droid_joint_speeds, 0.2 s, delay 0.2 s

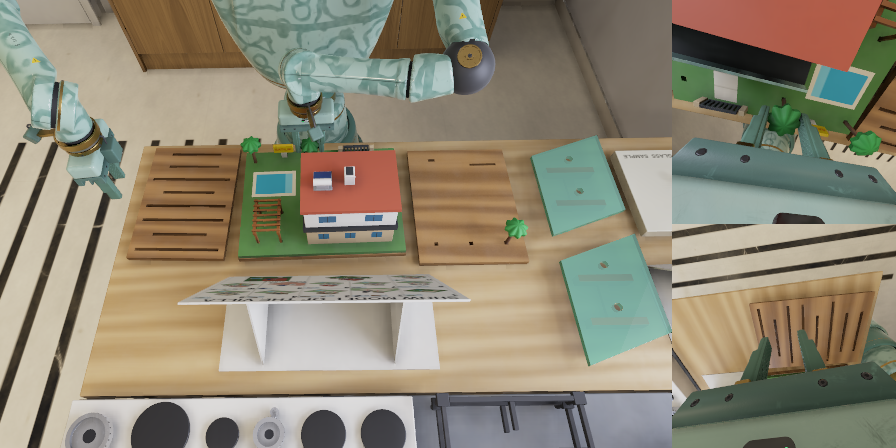R joints 91 65 -103 103 -121 90 96, 439 -362 171, 0 0 -100, -99 -11 0, 38. L joints 70 14 -99 113 -150 104 71, 294 5 99, 0 0 -100, 3 -100 0, 41. Torso joints 410. Base. Camera 938 73 878, -49 -1 -87, 1 100 -2

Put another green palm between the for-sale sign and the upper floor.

[0.01, 0.00, 0.00, 0.01, 0.00, 0.01, 0.00, 0.66, 0.03, 0.00, -0.07, -0.03, 0.05, -0.11, 0.05, 0.68, -0.004, 0.000, 0.000, 0.00]
